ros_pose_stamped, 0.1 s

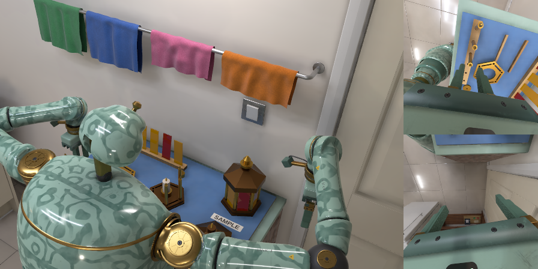R 410 -434 274, 0 -1 -100, 98 20 0, 110. L 320 365 158, 0 0 -100, 100 0 0, 28. Base. Camera -446 -561 1119, 70 39 -60, 52 -86 4
right_pose: {position: {x: 0.4102, y: -0.4340, z: 0.2737}, orientation: {x: 0.632, y: 0.775, z: -0.003, w: 0.003}}
right_gripper: {position: 0.1100}
left_pose: {position: {x: 0.3196, y: 0.3646, z: 0.1575}, orientation: {x: 0.708, y: 0.706, z: 0.000, w: 0.001}}
left_gripper: {position: 0.0279}
base: {forward: 0.0000, left: 0.0000, turn_left: 0.000}

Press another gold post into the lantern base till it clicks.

left_pose: {position: {x: 0.3191, y: 0.3650, z: 0.1351}, orientation: {x: 0.709, y: 0.705, z: 0.000, w: 0.000}}
base: {forward: 0.0001, left: 0.0000, turn_left: 0.000}
